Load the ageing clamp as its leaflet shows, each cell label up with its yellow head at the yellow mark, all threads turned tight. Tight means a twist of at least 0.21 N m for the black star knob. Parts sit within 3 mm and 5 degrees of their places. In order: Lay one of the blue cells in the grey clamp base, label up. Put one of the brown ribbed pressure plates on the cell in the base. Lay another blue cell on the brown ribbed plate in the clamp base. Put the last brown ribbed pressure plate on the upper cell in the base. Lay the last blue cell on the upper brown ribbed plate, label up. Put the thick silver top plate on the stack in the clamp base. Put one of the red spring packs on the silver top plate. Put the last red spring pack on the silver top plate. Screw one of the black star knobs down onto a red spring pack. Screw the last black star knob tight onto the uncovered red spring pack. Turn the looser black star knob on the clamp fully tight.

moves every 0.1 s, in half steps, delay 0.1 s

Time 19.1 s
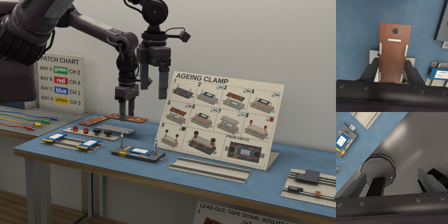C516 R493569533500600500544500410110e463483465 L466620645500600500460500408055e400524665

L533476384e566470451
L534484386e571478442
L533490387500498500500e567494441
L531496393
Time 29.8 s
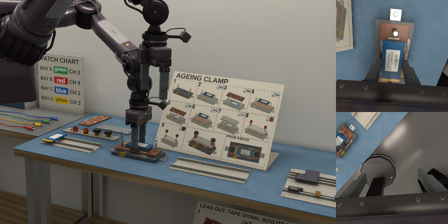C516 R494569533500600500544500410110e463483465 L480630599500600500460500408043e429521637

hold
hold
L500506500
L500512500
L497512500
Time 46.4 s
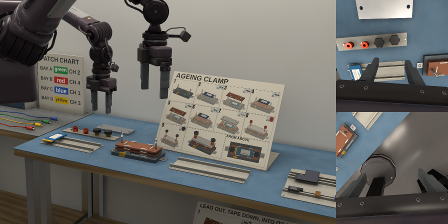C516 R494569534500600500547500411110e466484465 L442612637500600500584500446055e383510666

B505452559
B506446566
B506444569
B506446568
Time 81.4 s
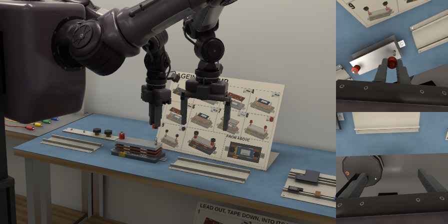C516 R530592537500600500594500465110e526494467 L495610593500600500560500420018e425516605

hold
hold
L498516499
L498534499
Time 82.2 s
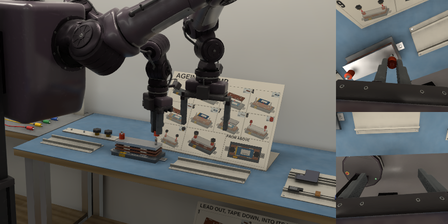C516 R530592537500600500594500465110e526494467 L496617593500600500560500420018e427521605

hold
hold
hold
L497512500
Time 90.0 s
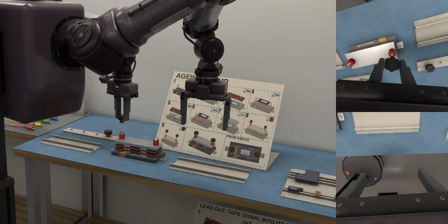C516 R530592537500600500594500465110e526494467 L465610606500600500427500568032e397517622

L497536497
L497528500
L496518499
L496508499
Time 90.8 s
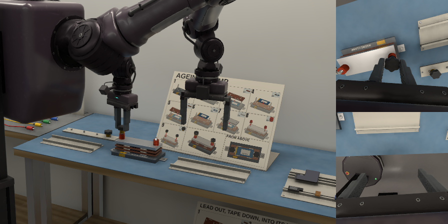C516 R530592537500600500594500465110e526494467 L465619606500600500428500570032e399522622

L498502499500584500500e511482493
L497502500500604500500
L497502500500612500500e510472490
L497502500500614500500
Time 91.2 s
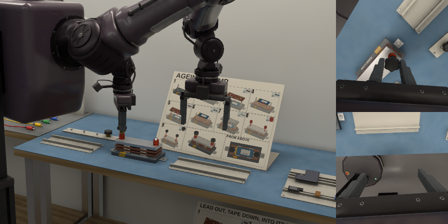C516 R530592537500600500594500465110e526493467 L465619606500600500488500599032e400518621

L497502500500614500500
L497502500500614500500e517472486
L497502500500614500500
L497502500500614500500
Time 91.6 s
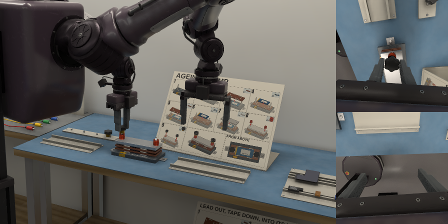C516 R530592537500600500594500465110e526493468 L465619606500600500568500573032e402511619

L497502500500614500500e509490492
L497502500500614500500e504502498
L497502500501614498500
L497502500501614498500e506504499
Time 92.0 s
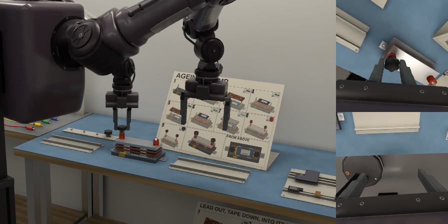C516 R530592537500600500594500465110e526494468 L465619606500600500600500495032e403508617

L497502500500614500500e504506501
L497502500501612498500e503506500
L498502499501614498500e503504500
L498502499500614500500e506504499
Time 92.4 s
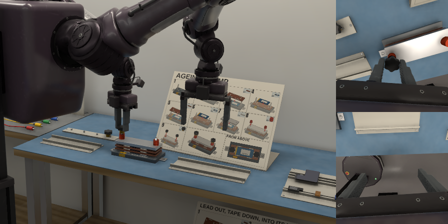C516 R530592537500600500594500465110e526494467 L465619606500600500561500421032e403508617

L498502499500614500500e503508503
L498502499501614498500e502506501
L498502499500614500500e503502500
L498502499500614500500e503504500
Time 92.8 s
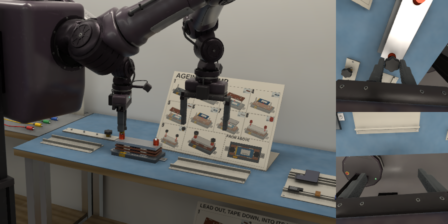C516 R530592537500600500594500465110e526494467 L465619606500600500479500402032e403508617

L498502499501614498500e504500498
L498502499500614500500e502504501
L498502499500614500500
L498502499501612498500
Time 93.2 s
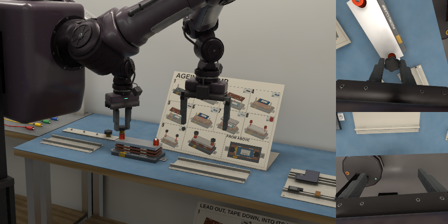C516 R530592537500600500594500465110e526494467 L465619606500600500412500452032e404508617

L498502499501594498500
L498500499500568500500
L498500499500538500500
hold
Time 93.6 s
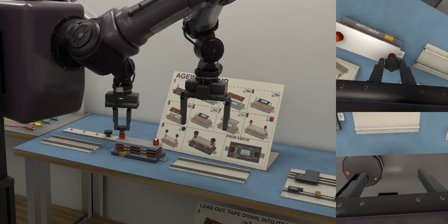C516 R530592537500600500594500465110e526494467 L465619606500600500401500513032e406504614

hold
L498502499500500500510
hold
hold
hold
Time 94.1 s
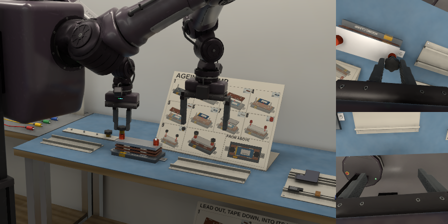C516 R530592537500600500594500465110e526494467 L465619606500600500401500516037e406503614

L497498500500494500500
L497498500501472498500
L496498499501448498500
L496498499500420500500
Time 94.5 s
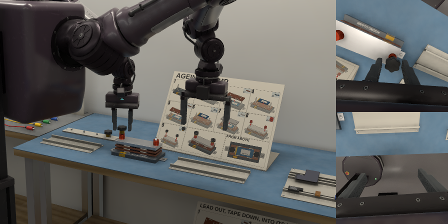C516 R530592537500600500594500465110e526494467 L466619606500600500400500501042e406504615

L497498500498398499500
L499500502498390499500
L497500500500388500500
L497500500500388500500
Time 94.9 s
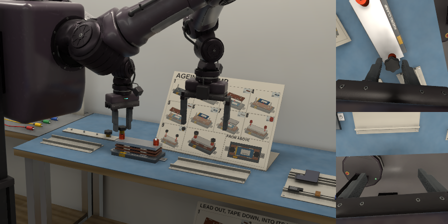C516 R530592537500600500594500465110e526494467 L465619606500600500427500432042e403510618

L498498499500388500500
L498498499500390500500e496524507
L496500499500388500500
L497500500500388500500
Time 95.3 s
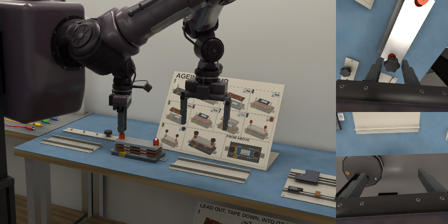C516 R530592537500600500594500465110e526494467 L465619606500600500503500400042e401516621

L497498500500388500500
L497498500500388500500
L496500499500390500500e503506500
L497500497500390500500e504496498
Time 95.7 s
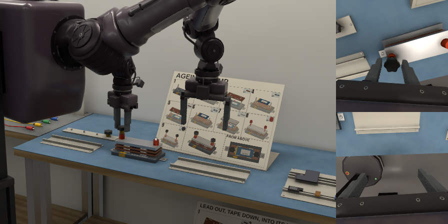C516 R530592537500600500594500465110e526494467 L465619606500600500578500437042e398523623

L498498499500388500500e508498496
L498500499500388500500e503502500
L497498500500388500500e504498498
L496498499500388500500e504500498
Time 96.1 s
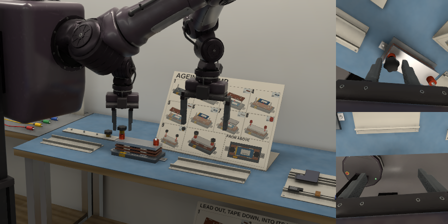C516 R530592537500600500594500465110e526494467 L466619606500600500599500517042e399522622

L498498499500388500500e503506500
L498500499500388500500e507502498
L497500500500388500500
L497498500500390500500e503502500
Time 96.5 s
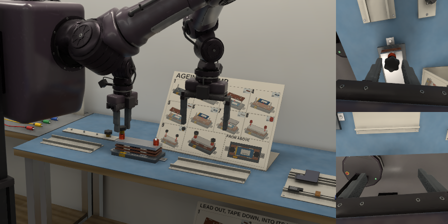C516 R530592537500600500594500465110e526494467 L465619606500600500552500586042e399522622

L496500499500388500500e504496498
L498498499500388500500e504494498
L496500499498392499500e500504500
L497498500500410500500
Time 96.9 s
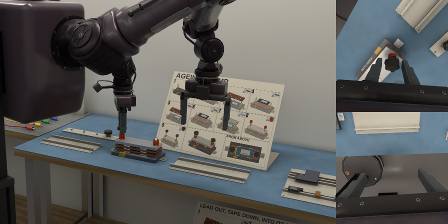C516 R530592537500600500594500465110e526494467 L466619606500600500470500595042e399522622

L496498499500434500481
L497498500500464500500
L497500500500488500500
hold
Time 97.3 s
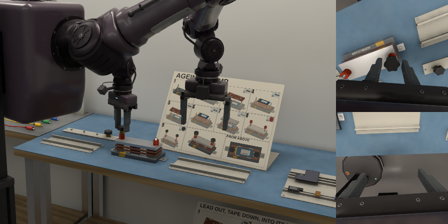C516 R530592537500600500594500465110e526494467 L465619606500600500434500575042e398524623

hold
hold
L498498499500504500500
L498498499500526500500
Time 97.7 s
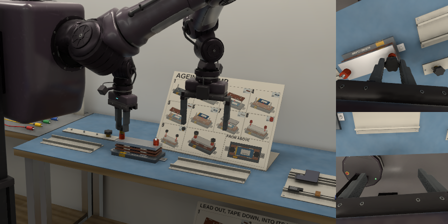C516 R530592537500600500594500465110e526494467 L465619606500600500434500575031e399525623

L498498499500554500500
L497498500500584500500e507478495
L497498500500606500500
L497498500500614500500e509470492
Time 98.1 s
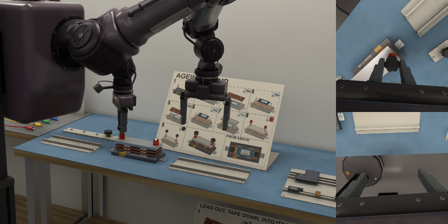C516 R530592537500600500594500465110e526494467 L465619606500600500477500597031e399522622

L497498500500614500500
L497498500500614500500
L497498500500616500500e512472489
L497498500500616500500
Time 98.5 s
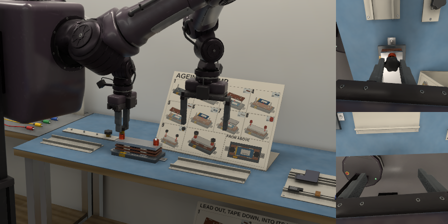C516 R530592537500600500594500465110e526494467 L465619606500600500560500580031e401516621

L497498500500616500500
L497498500500616500500e515470484
L497498500500614500500e513478487
L499498502500614500500e507494495
